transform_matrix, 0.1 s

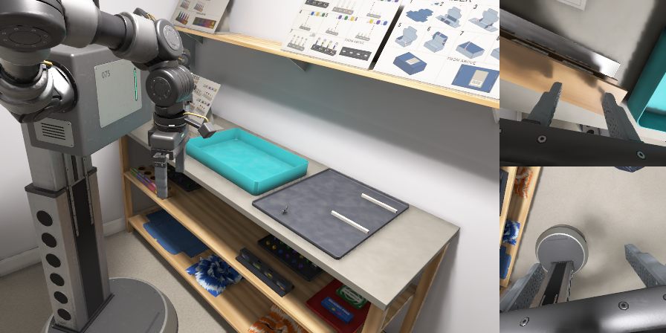R 423 -259 348, 0 0 -100, 13 -99 0, 110. L 4 705 142, 0 0 -100, 87 -50 0, 56. Base. Camera 737 -886 733, -20 87 -44, 96 26 9
right matrix: 0.991 0.131 0.003 0.423 0.131 -0.991 -0.001 -0.259 0.003 0.001 -1.000 0.348; gripper: 0.110
left matrix: 0.496 0.868 0.000 0.004 0.868 -0.496 -0.002 0.705 -0.002 0.001 -1.000 0.142; gripper: 0.056
base: 0.000 0.000 0.000

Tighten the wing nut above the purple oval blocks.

right matrix: 0.991 0.131 0.004 0.422 0.131 -0.991 0.000 -0.260 0.004 0.000 -1.000 0.348
left matrix: 0.495 0.869 0.000 0.022 0.869 -0.495 0.001 0.678 0.001 -0.001 -1.000 0.146; gripper: 0.030
base: 0.000 0.000 -0.001
